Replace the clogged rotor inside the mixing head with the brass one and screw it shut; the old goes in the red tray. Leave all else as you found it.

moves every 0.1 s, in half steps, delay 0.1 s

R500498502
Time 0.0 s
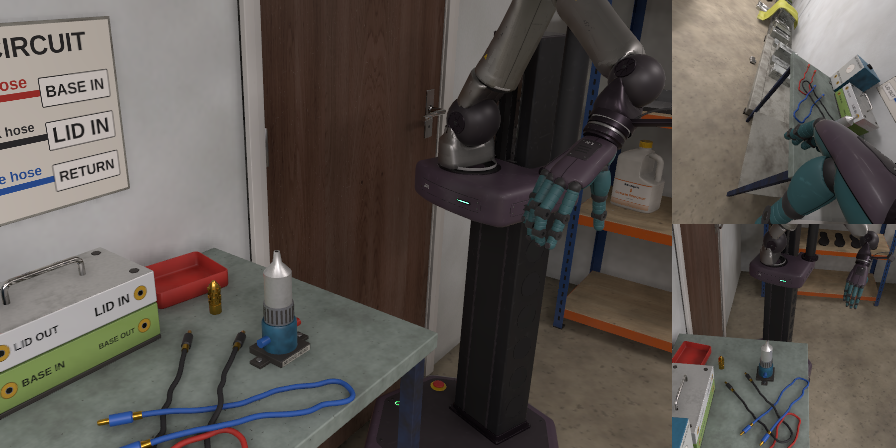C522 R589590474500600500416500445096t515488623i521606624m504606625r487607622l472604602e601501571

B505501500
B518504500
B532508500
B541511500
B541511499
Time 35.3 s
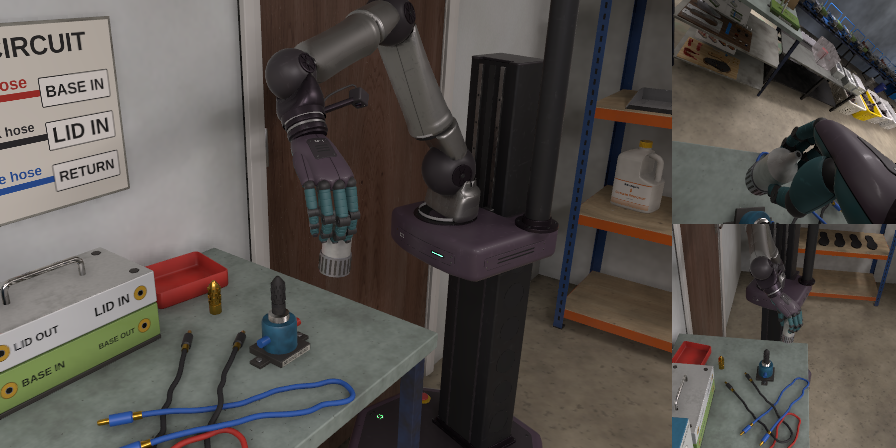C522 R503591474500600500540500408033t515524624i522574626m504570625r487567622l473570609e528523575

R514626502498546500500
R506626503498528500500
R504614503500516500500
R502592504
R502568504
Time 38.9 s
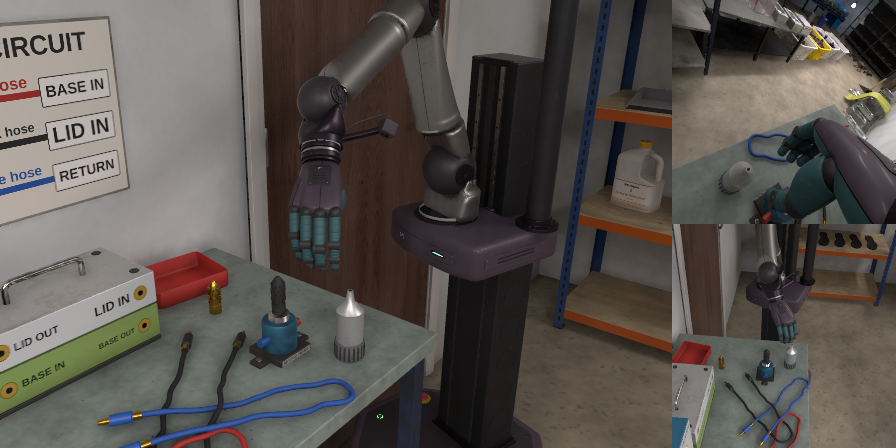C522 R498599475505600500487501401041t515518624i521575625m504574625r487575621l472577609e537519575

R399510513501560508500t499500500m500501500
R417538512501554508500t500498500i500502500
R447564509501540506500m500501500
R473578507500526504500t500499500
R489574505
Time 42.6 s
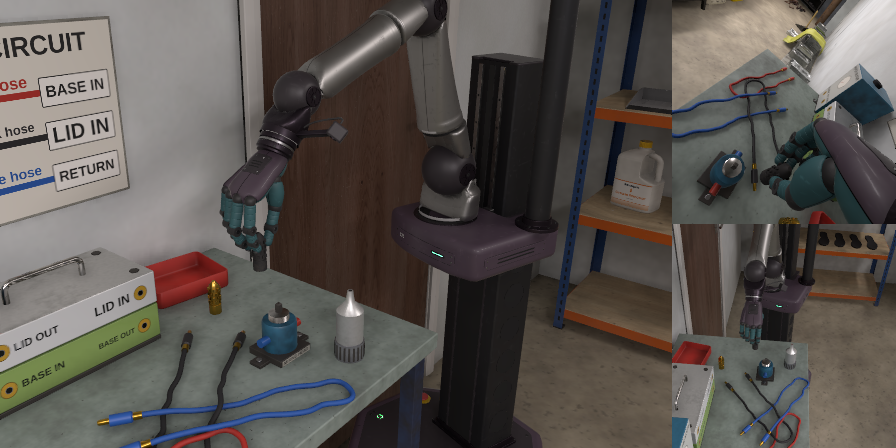C522 R471600486500600500439500421014t516532624i521561625m503561626r487556621l472557609e541519572

R395522616500542500500
R392524620500546500500
R390524622500548500500
R390524622500546502500
R394524620500544502500
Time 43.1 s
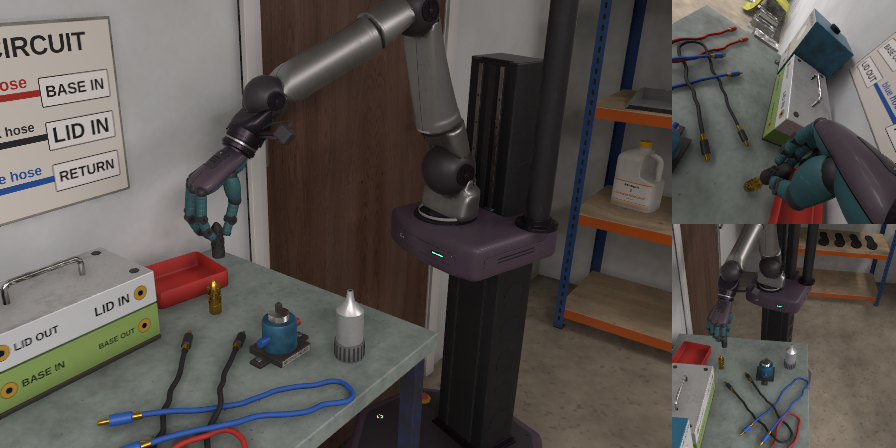C522 R450604508501600500419501442014t516532624i521561625m503561626r487556621l472557609e538519574

R397524616500540502500
R408526604500536500500
R421530590500530500500t500514496
R444544565500524502500
R467556540500516502500
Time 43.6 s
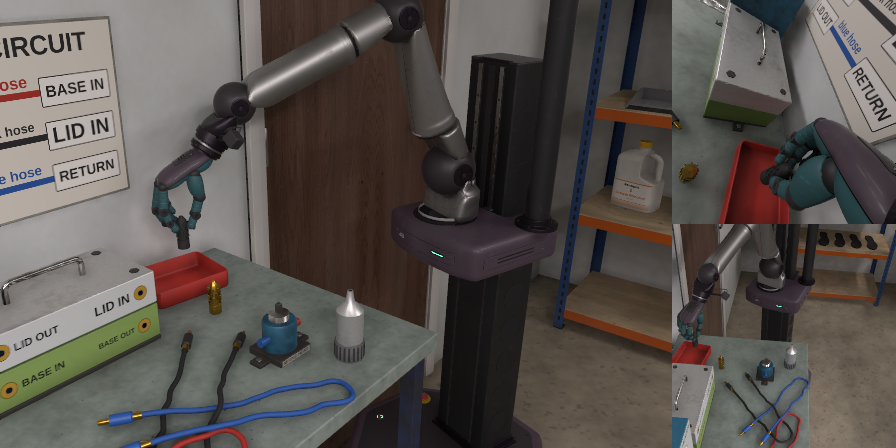C522 R431610528501600500407501464014t515532624i521561625m503561626r487556621l472557609e531522573

R484556520500512502500
R495548509
R499530504
hold
hold
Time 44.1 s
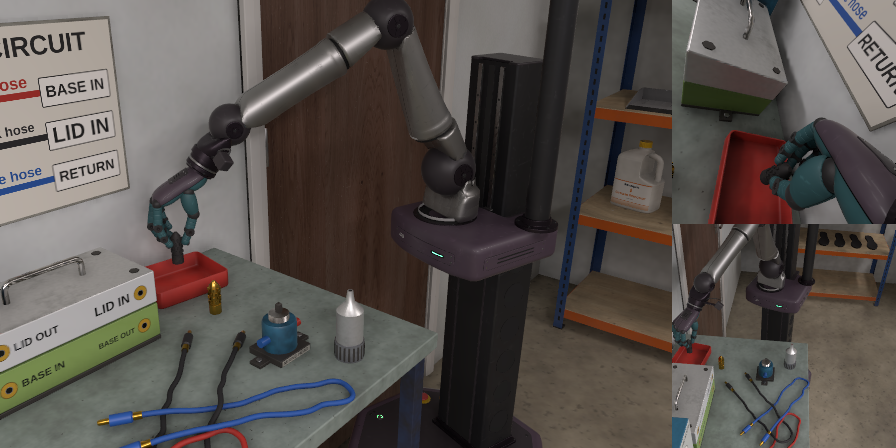C522 R427620532500600500404500471014t515532624i521561625m503561626r487556621l472557609e526525570

hold
R502498502
hold
R502500502
R502512502
R502528502
R502540502
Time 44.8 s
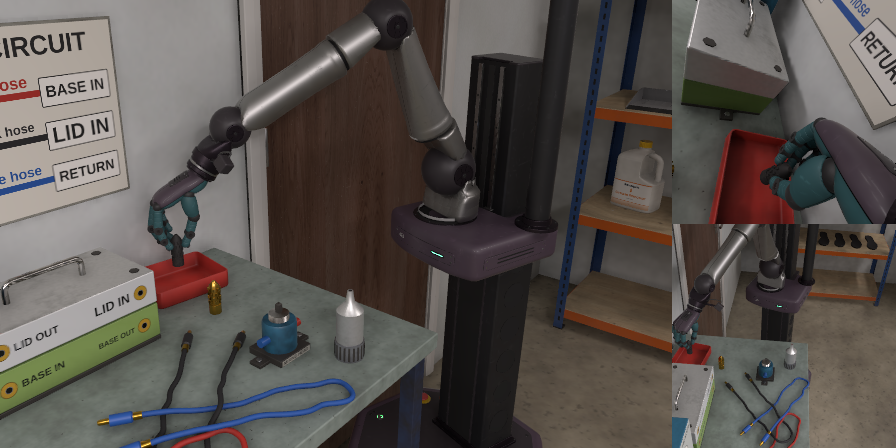C522 R427621532500600500404500471014t515532624i521561625m503561626r487556621l472557609e525525570

R500544500
R502540502t499514496i500492498m501493497
R500534502
R502526502
R500520502t500511497i500494498m501494498
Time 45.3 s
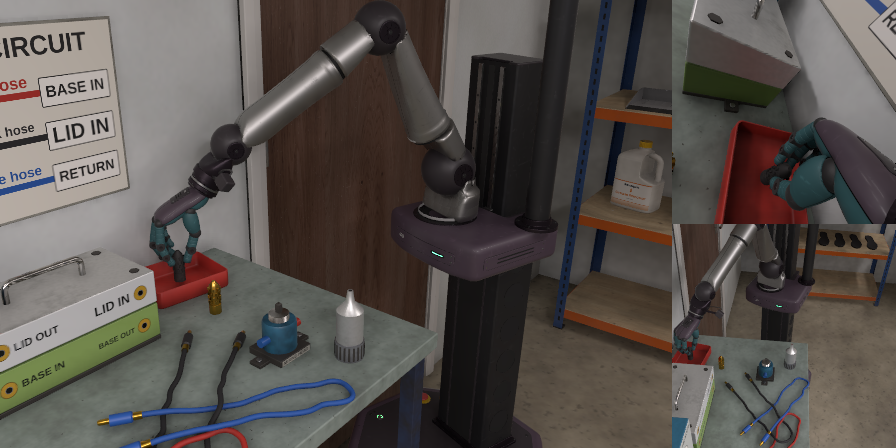C522 R427629532500600500404500471014t515531624i521560625m504561626r487556621l472557609e522527568

R502512500t500504499i500498499m500498499
Rt500499500i500502500m500501500r500501500l500501500
Rt500497500i499504500m500503500r500504500l500504500
Rt500495500i500505500m500505500r500506500l500506500
Rt501487500i500513500m500513499r500513500l500517500
